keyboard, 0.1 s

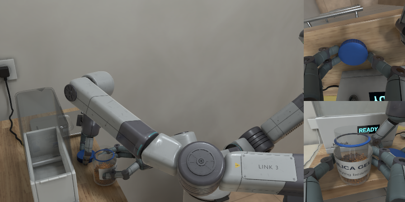R -128 569 736, -96 13 -25, -25 -1 97, 60, tips 0 -41 145, 12 36 147, -12 37 146. L -203 594 828, -22 98 -2, 18 2 -98, 50, tips 0 32 145, 12 -36 146, -12 -34 146. Camera 613, 0 44 90, 100 0 0

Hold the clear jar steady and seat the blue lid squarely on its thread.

R> x15 L> d1 r13 x16
